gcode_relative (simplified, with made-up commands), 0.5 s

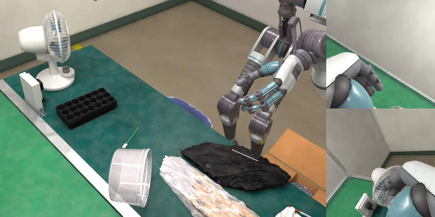R 683 -407 423, 74 32 -60, 24 -95 -20, 119, tips 21 -14 152, 30 130 154, 6 130 155. L 762 238 381, 52 -65 -56, -79 -61 -4, 75, tips 22 -10 153, 30 -105 155, 6 -106 154. Camera 1494 544 961, -59 -47 -66, -67 74 6

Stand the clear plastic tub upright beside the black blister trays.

T1 G91 G1 X0.0 Y-0.1 Z0.0
T2 G91 G1 X59.6 Y-44.9 Z-93.2 A-8.0 B4.7 C-1.0 S48.6
T2 M100 (thumb) 0.0 -7.9 0.0
T2 M100 (index) -0.1 10.9 0.0
T2 M100 (middle) 0.1 10.4 0.1
